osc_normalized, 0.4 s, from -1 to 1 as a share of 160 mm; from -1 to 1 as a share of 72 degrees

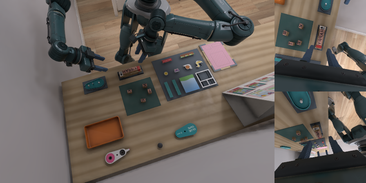R 471 36 935, -47 44 -77, -68 -73 1, 56. L 351 174 942, 27 -26 -93, -68 -73 0, 44. Base. Camera 707 397 1532, -30 -22 -93, -50 87 -4

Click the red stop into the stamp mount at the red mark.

done
